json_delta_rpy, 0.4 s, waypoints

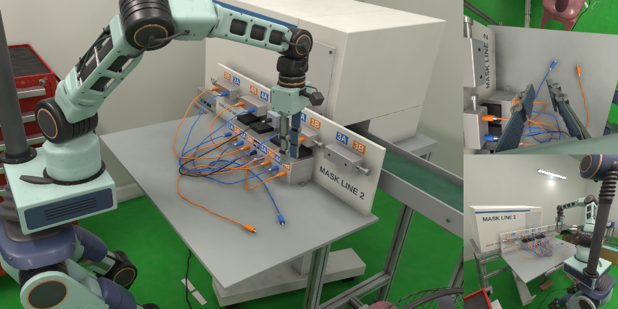R 510 -257 180, 4 -8 -100, -93 -36 -1, 29. Base. Camera -151 -991 696, 48 73 -48, 85 -53 5

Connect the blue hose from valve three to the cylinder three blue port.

{"arm": {"position": {"x": -19.6, "y": -20.5, "z": -50.3}, "rotation": {"roll": 0.2, "pitch": 0.1, "yaw": -25.2}}, "base": {"forward": -0.1, "left": 0.0, "turn_left": 0.0}}
